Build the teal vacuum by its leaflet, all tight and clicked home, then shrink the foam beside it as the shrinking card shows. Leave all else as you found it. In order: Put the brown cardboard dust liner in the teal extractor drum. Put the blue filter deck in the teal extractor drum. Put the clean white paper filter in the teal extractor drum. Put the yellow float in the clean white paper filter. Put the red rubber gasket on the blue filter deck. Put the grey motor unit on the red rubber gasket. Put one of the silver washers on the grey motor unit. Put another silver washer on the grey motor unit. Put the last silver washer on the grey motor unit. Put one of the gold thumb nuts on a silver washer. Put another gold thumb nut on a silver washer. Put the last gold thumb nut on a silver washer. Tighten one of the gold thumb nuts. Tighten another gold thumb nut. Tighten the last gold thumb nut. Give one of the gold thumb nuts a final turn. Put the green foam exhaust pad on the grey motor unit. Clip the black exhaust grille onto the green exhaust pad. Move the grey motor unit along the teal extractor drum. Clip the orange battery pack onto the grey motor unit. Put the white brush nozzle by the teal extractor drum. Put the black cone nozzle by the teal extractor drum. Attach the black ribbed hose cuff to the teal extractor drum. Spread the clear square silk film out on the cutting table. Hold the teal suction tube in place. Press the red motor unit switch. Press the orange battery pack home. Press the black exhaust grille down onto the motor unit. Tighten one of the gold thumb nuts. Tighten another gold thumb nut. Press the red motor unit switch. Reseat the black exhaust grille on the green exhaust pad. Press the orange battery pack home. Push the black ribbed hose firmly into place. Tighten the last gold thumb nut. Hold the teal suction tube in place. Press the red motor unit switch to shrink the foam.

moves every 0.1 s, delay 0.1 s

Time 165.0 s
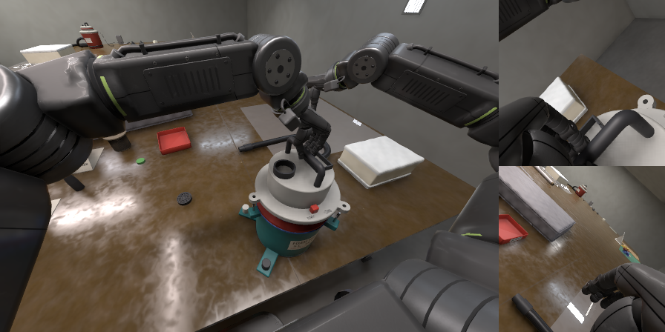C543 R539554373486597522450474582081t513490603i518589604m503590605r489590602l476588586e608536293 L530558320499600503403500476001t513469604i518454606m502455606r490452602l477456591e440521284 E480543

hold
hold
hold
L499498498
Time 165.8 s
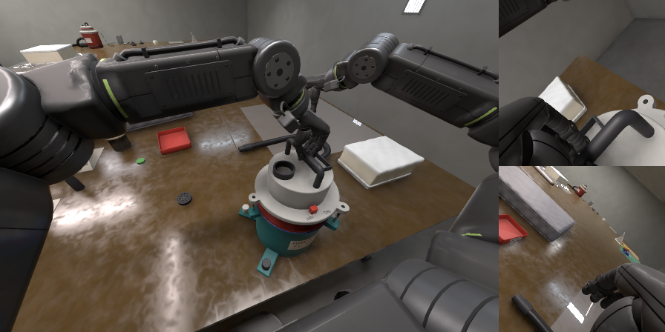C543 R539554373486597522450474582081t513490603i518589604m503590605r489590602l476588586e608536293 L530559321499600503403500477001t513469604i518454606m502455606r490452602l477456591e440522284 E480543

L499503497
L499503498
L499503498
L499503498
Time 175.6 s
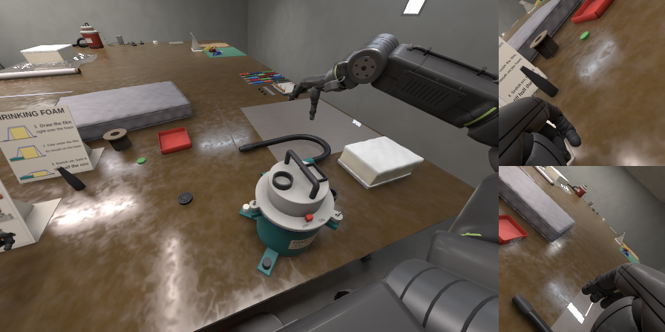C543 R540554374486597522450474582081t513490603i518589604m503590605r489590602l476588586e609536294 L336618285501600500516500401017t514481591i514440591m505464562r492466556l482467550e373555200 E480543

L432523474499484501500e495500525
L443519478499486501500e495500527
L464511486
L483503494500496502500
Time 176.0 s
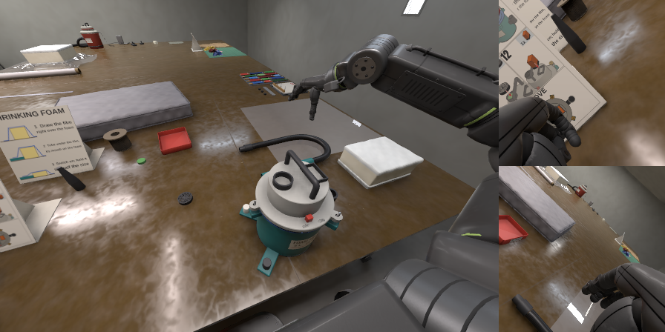C543 R540554374487597522450474582081t513490603i518589604m503590605r489590602l476588586e609536294 L318625278502600500531499405017t514481591i514440591m505464562r492466556l482467550e372556206 E480543

L495499498
hold
hold
hold
hold
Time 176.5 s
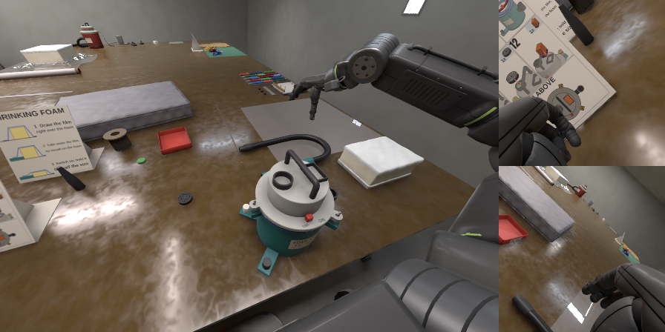C543 R540554374487597522450474582081t513490603i518589604m503590605r489590602l476588586e609536294 L315625277500600500533500406017t514481591i514440591m505464562r492466556l482467550e372556208 E480543

L501499500
L503499501
hold
hold
L501499500
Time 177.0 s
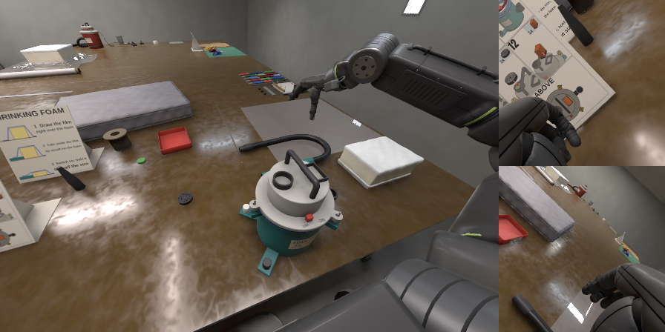C543 R540554374487597522450474582081t513490603i518589604m503590605r489590602l476588586e609536294 L315625278500600500533500406017t514481591i514440591m505464562r492466556l482467550e372556208 E480543

hold
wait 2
B497503500
B489512500
B478524500
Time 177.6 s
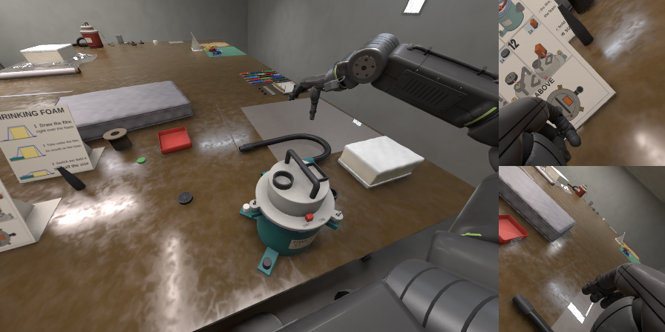C543 R540554374486597522450475583081t513490603i518589604m503590605r489590602l476588586e609536293 L315625277500600499533499406017t514481591i514440591m505464562r492466556l482467550e372555208 E480543

B470533500
B468535501
B472530501
B481521500
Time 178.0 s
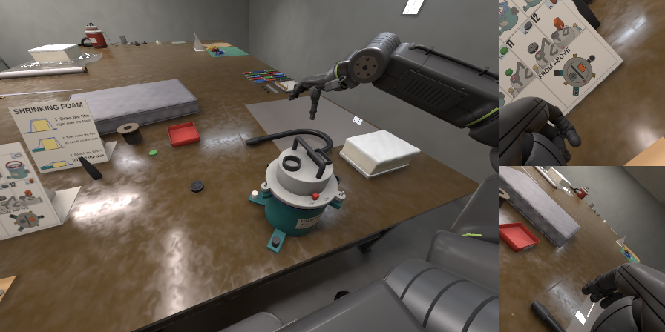C543 R540553374487597523449474582081t513490603i518589604m503590605r489590602l476588586e611536297 L315625278500600500533500406017t514481591i514440591m505464562r492466556l482467550e374556211 E480543

hold
hold
hold
hold
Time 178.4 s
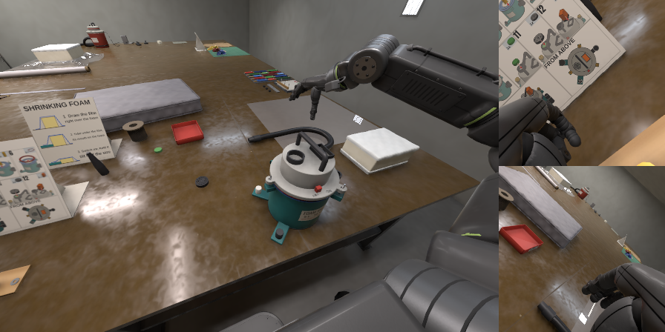C543 R540554374486597522450474583081t513490603i518589604m503590605r489590602l476588586e609536293 L315625278500600499533499406017t514481591i514440591m505464562r492466556l482467550e372555208 E480543

hold
hold
L500500498
hold
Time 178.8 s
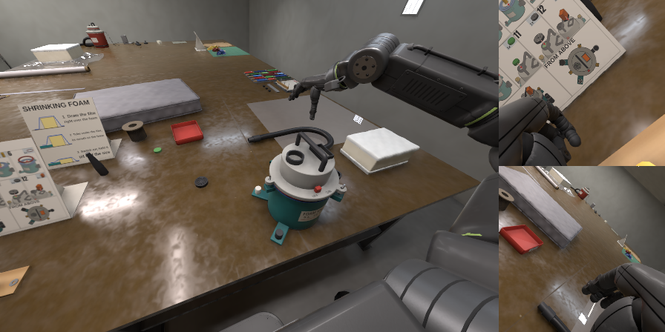C543 R540553374487597522450474582081t513490603i518589604m503590605r489590602l476588586e609536294 L315625278500600500533500406017t514481591i514440591m505464562r492466556l482467550e372556209 E480543

hold
hold
hold
hold
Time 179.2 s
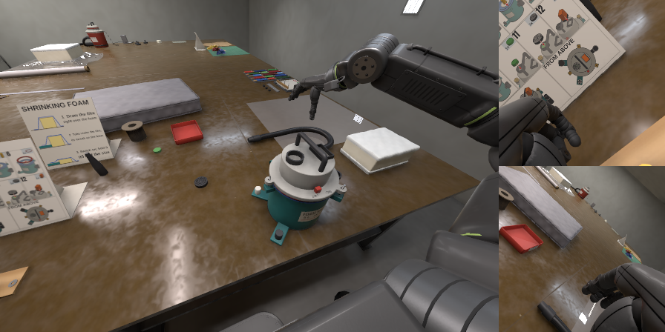C543 R540554374487597522450474582081t513490603i518589604m503590605r489590602l476588586e609536293 L315625278500600500533500406017t514481591i514440591m505464562r492466556l482467550e372556208 E480543

hold
E509500
E533500
E565500
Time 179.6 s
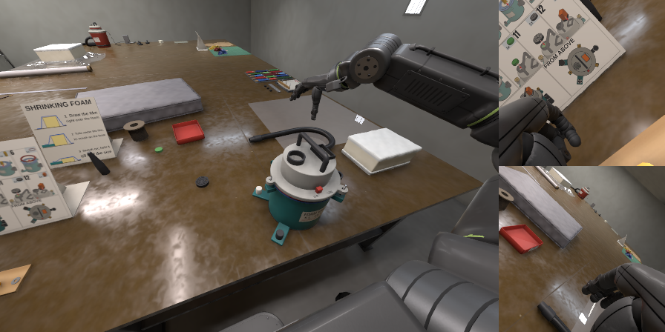C543 R543554373487597522451474583081t513490603i518589604m503590605r489590602l476588586e610536291 L316625282500600500531500405017t514481591i514440591m505464562r492466556l482467550e371556211 E482543

E598500
E622500
E635500
E633500
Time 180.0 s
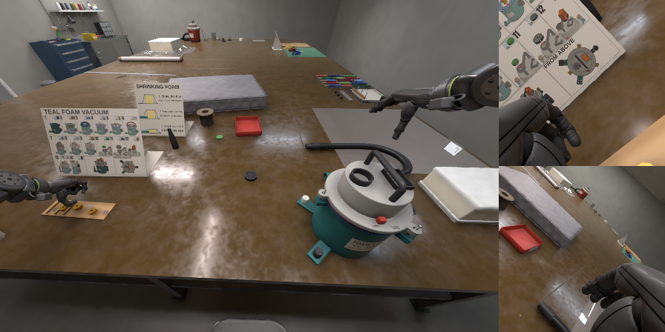C543 R606554335499597526497474597081t513490603i518589604m503590605r489590602l476588586e627536231 L364625363500600500482500402017t514481591i514440591m505464562r492466556l482467550e378556274 E510543

E616500
E587500
E551500
hold
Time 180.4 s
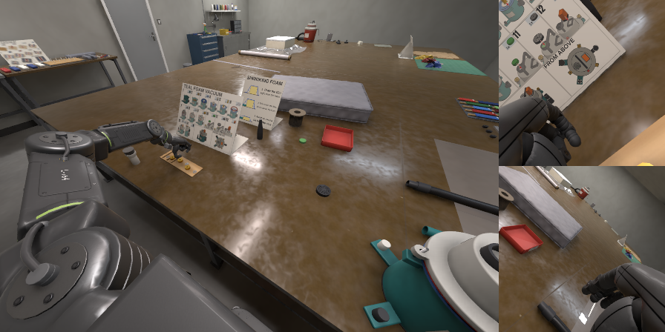C543 R641554281510597524537474589081t513490603i518589604m503590605r489590602l476588586e616536178 L431625407500600500442500418017t514481591i514440591m505464562r492466556l482467550e408556320 E535543

hold
hold
hold
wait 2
L499513498
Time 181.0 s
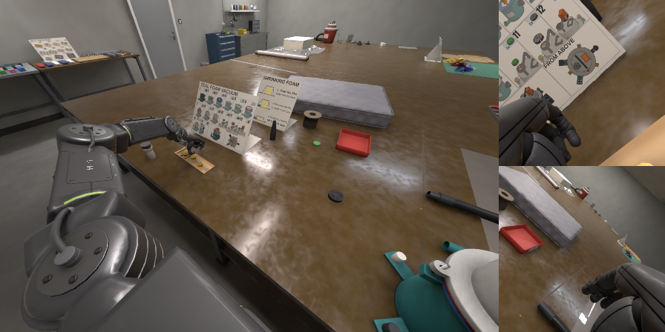C543 R642554277511597523540474588081t513490603i518589604m503590605r489590602l476588586e614536174 L437625409500600500440500420017t514481591i514440591m505464562r492466556l482467550e411556323 E536543

L498525498
L498528498
L498521499
L500515499
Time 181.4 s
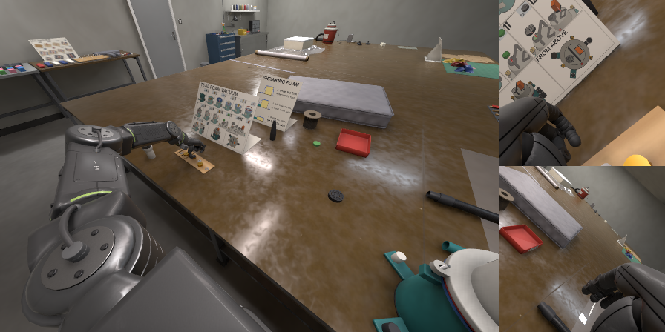C543 R642554277511597523540474588081t513490603i518589604m503590605r489590602l476588586e614536174 L436631409500600499440499420017t514481591i514440591m505464562r492466556l482467550e413558324 E536543

L500512499
L500512498
L500512498
L500511499
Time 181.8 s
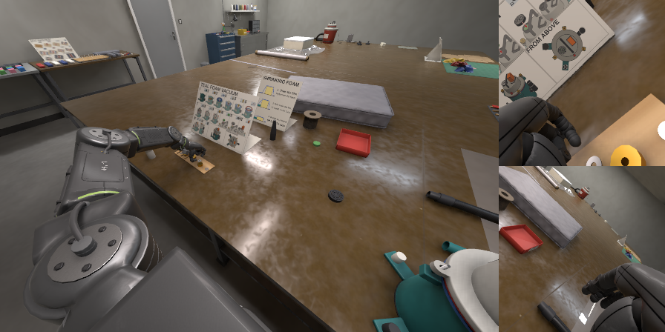C543 R642554277511597523540474588081t513490603i518589604m503590605r489590602l476588586e614536174 L436637409500600499440500420017t514481591i514440591m505464562r492466556l482467550e414560325 E536543

L500510499
L499507499
L500503499
hold
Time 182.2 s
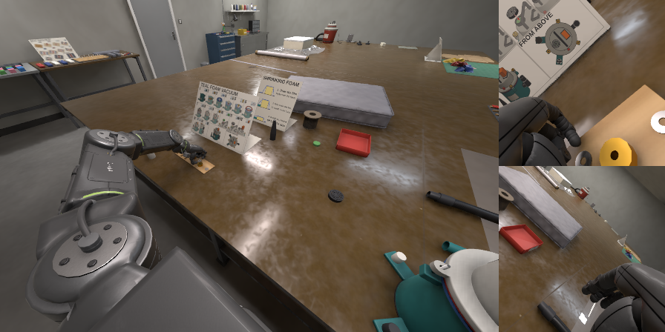C543 R642554277511597523540474588081t513490603i518589604m503590605r489590602l476588586e614536174 L436640409500600500440500420017t514481591i514440591m505464562r492466556l482467550e416562326 E536543

hold
hold
Lt501495500i500504501
hold
hold
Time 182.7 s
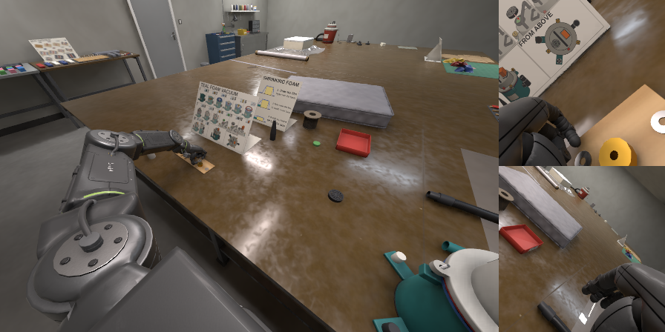C543 R642554277511597523540474588081t513490603i518589604m503590605r489590602l476588586e614536175 L436641409500600500440500420014t514479591i514442591m505464562r492466556l482467550e416562327 E536543

Li500504501
Lt500499500i500504501
Lt500499500i500505501
Lt500498500i501505500
